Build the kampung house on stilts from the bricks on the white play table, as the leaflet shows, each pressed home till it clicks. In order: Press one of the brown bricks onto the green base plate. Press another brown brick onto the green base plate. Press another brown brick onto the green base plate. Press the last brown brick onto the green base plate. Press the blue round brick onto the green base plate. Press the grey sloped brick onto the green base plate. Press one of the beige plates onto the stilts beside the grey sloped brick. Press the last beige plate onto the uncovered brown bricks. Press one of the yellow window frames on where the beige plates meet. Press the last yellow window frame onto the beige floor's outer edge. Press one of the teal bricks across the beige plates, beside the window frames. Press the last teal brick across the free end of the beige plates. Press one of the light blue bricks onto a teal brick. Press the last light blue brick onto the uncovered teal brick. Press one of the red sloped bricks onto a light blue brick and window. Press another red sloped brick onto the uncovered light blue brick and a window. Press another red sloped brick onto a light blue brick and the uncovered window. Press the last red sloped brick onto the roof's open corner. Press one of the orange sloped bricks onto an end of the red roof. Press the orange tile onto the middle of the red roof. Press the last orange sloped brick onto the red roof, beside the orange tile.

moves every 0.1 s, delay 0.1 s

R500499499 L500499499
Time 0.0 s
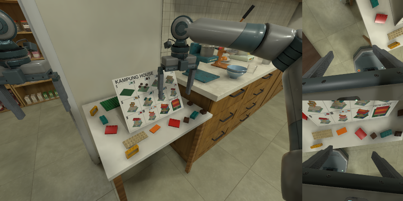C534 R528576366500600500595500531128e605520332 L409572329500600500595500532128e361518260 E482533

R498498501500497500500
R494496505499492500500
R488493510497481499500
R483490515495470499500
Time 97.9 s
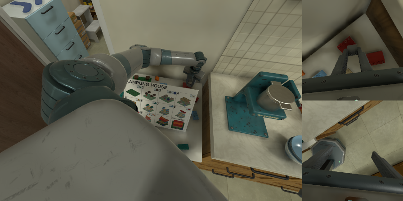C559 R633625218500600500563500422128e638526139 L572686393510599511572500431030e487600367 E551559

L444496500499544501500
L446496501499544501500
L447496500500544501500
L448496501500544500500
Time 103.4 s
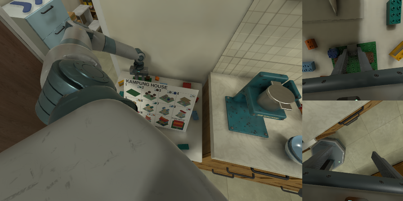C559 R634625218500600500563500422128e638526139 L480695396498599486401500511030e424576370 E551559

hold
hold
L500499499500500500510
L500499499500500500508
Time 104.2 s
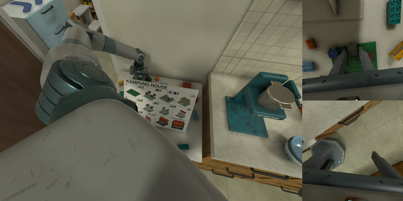C559 R634625218500600500563500422128e638526139 L480695396498599486401500511038e424576370 E551559

L501482499
L508473497501500500500
L519471493
L536476487502500500500
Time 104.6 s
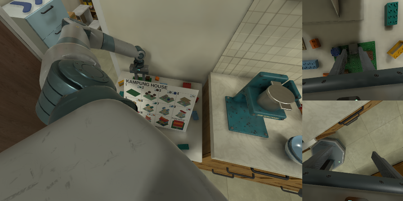C559 R634625218500600500563500422128e638526139 L481689396498599487401500511038e422573370 E551559

L552485481503500500522
L564494477504499499500
L569499475505499499528
L570502474505499499500
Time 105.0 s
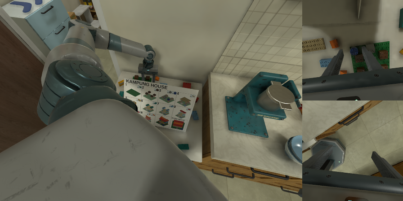C559 R634625218500600500563500422128e638526139 L502685389499600491401500510084e431578372 E551559

L570503474505500499522e551525507
L569504475505500499500
L567506476505499500522
L557513479504499500500
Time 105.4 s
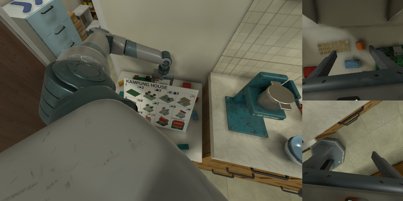C559 R634625218500600500563500422128e638526139 L526686380500600497400500510128e448587374 E551559

L544519483
L526520490502500499500
L512517495
L503510499
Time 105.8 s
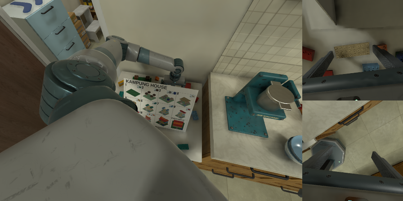C559 R633625218500600500563500422128e637526139 L538692376499600500400499509128e458593373 E551559

L500505499
hold
hold
hold
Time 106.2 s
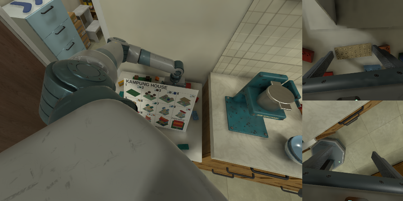C559 R633625218500600500563500422128e638526139 L539695376500600500400500509128e460594372 E551559

hold
hold
L498499500
hold
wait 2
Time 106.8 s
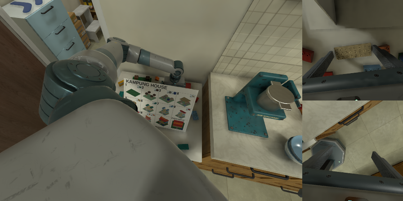C559 R633625218500600500563500422128e638526139 L538695376500600500400500509128e460594372 E551559

L499502499
L499504499
L499506499
L499506499
L499505500
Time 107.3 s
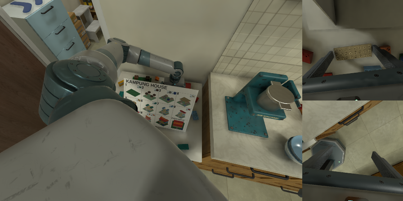C559 R633625218500600500563500422128e638526139 L538697376500600500400500509128e460595372 E551559

L499503500
hold
hold
L500500499500501500460
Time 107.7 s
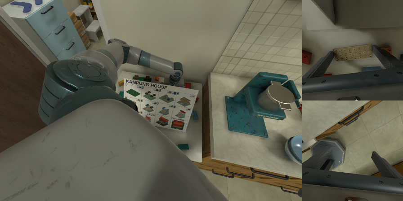C559 R633625218500600500563500422128e638526139 L538698376500600500400500509128e460596372 E551559

L500500499500501500460
L500499500500500500460
L499499500500500500490
L499499500500500500490
L499500499500500500490
hold
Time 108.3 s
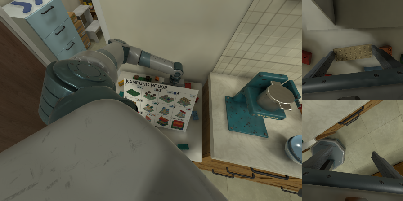C559 R633625218500600500563500422128e638526139 L538698376500600500400500510121e460596372 E551559

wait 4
L498492500
L496483502
L485472507
L471468513
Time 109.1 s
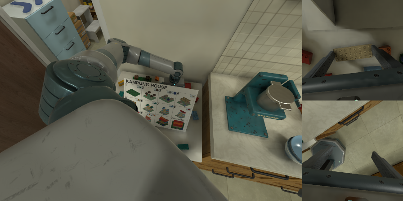C559 R633625218500600500563500422128e638526139 L538696376500600500400500510121e459595372 E551559

L454470520
L443475526
L436481529
L434485530
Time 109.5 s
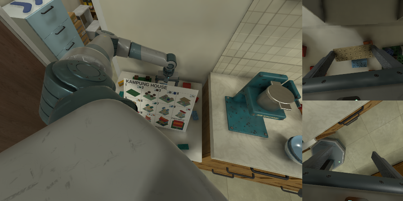C559 R633625218500600500563500422128e638526139 L525685382500600500400500510121e446586374 E551559

L433488531
L434492531
L434497530
L437502529
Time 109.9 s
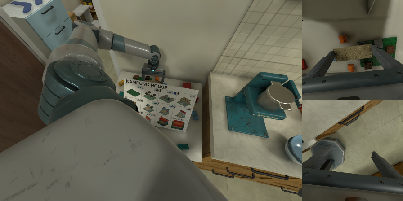C559 R634625218500600500563500422128e638526139 L502681393500600500400500510121e429576372 E551559

L447510524501501501500
L460517518
L476519510
L488517504
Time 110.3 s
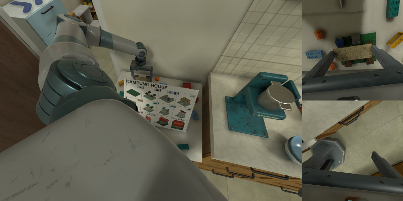C559 R634625218500600500563500422128e638526139 L482685402500600500401500511121e419571369 E551559

L497510501
hold
hold
hold
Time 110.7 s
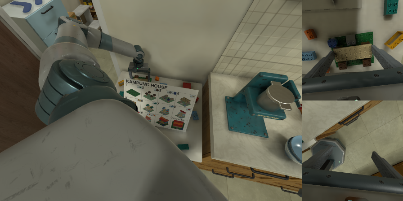C559 R634625218500600500563500422128e638526139 L480689403499600501401499511121e420572369 E551559

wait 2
L500499499500500499500
hold
L500498499
hold
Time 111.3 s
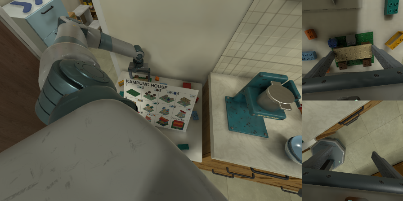C559 R634625218500600500563500422128e638526139 L480689403500600501401500511121e420572369 E551559

hold
hold
L500501499
L500503498500499500500
L500504498
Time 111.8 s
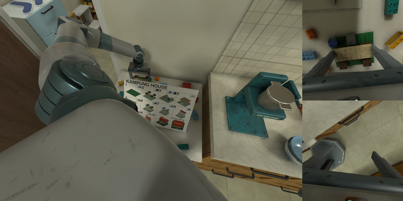C559 R634625218500600500563500422128e638526139 L480689403500600501401500510121e420572369 E551559

L499504498
L498502499
L498500500
L499499501
